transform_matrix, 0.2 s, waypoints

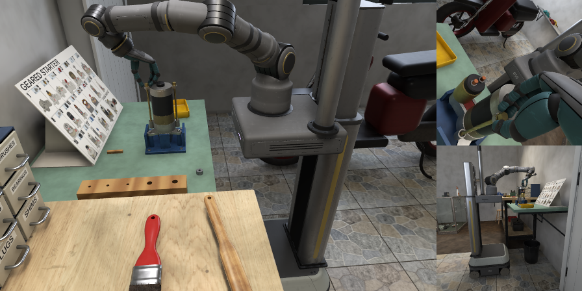R 453 2 1042, 0 0 -100, -96 -29 0, 12, tips 13 26 105, 19 50 105, 5 51 104. Base. Camera 323 920 1379, -8 -84 -53, -100 10 0
matrix: 0.293 -0.956 -0.002 0.453 -0.956 -0.293 -0.002 0.002 0.002 0.002 -1.000 1.042; gripper: 0.012; thumb: 0.013 0.026 0.105; index: 0.019 0.050 0.105; middle: 0.005 0.051 0.104
base: 0.000 0.000 0.000

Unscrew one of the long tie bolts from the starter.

matrix: 0.292 -0.956 0.000 0.454 -0.956 -0.292 0.000 0.002 0.000 0.000 -1.000 1.036; gripper: 0.017; thumb: 0.013 0.025 0.105; index: 0.021 0.056 0.106; middle: 0.005 0.055 0.106
